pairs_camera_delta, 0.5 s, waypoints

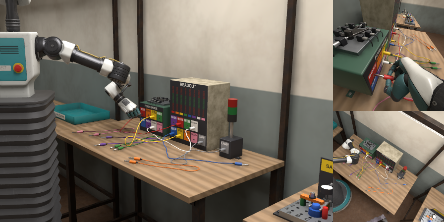R -166 41 2198, 40 79 46, 58 17 -80, 2, tips 16 34 106, 19 57 108, 7 45 62, -10 43 56, -22 42 50. Base. Camera 1435, 0 -98 -21

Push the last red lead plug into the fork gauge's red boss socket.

position x=+0 y=-10 z=+3 rotation rx=+0.0 ry=-0.1 rz=-0.1 grip=-2 thumb thumb_x=+1 thumb_y=+9 thumb_z=-5 index index_x=+1 index_y=-10 index_z=-6 middle middle_x=+0 middle_y=+0 middle_z=+0 ring ring_x=+0 ring_y=+0 ring_z=+0 little little_x=+0 little_y=+0 little_z=+0 | base forward=+0 left=+0 turn_left=+0.0
